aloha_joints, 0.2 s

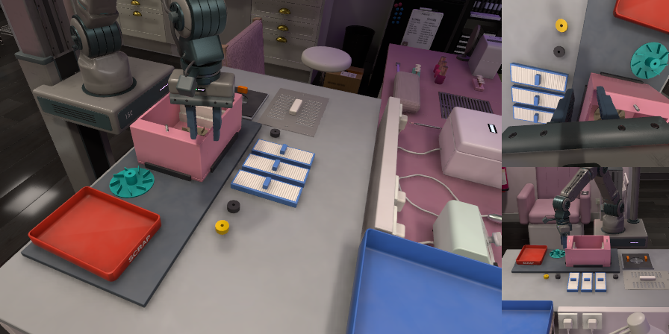R joints 27 31 -5 83 3 66 -139, 547 -283 1021, 0 0 -100, -96 -30 0, 34. Torso joints 498. Base. Camera 803 -760 1399, -24 72 -65, 94 35 5
[0.466, 0.545, -0.088, 1.452, 0.049, 1.148, -2.433, 0.31, 0.498, 0.000, 0.000, 0.000]

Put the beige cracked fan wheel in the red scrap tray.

[0.418, 0.421, -0.095, 1.640, 0.043, 1.093, -2.335, 0.31, 0.498, 0.000, 0.000, 0.000]
